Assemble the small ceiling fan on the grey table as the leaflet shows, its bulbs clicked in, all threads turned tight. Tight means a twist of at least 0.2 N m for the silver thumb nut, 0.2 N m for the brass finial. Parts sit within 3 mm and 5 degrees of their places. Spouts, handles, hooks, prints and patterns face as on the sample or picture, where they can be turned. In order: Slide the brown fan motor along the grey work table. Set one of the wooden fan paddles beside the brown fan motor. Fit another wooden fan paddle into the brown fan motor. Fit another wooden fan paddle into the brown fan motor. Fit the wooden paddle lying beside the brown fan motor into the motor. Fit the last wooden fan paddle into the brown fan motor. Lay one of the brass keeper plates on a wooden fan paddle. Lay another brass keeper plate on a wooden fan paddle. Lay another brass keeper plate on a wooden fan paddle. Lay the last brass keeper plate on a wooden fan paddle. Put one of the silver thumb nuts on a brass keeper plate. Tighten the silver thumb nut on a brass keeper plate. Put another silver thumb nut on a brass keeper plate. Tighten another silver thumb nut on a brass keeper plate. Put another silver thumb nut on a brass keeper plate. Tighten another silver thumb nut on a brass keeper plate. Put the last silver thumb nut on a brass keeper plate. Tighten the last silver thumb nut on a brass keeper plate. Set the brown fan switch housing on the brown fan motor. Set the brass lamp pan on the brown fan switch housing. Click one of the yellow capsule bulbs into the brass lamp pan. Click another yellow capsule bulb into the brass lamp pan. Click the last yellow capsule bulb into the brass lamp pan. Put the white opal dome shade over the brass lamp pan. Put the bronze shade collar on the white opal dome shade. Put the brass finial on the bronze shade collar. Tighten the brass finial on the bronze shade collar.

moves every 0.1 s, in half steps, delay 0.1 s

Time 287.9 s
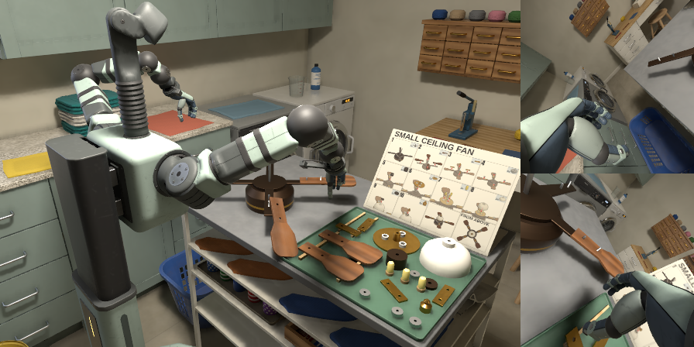C524 R557646532503600499542500591058t513504605i520574605m505574605r492534555e525564451 L428606616500600500441500419048t513491604i517430606m504430605r490429603e350562586

R512520392501530503500e491528409
R511524393501530503500
R510530402501530503500
R506538435500524500500
R500542469500518500500
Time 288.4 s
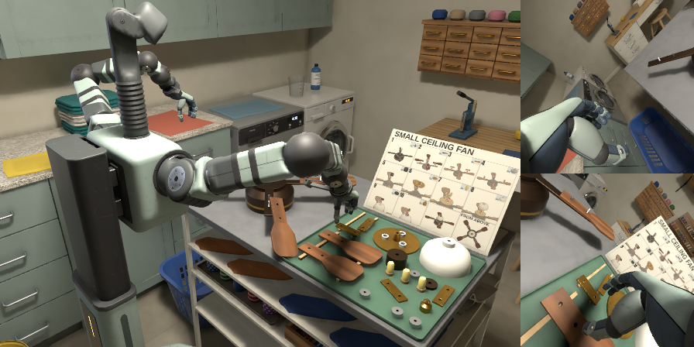C524 R561652505500600500565500576058t513504605i520574605m505574605r492534555e522572427 L428606616500600500441500419048t513491604i517430606m504430605r490429603e350562586

R499530490
R498510499500504500500
hold
hold
hold
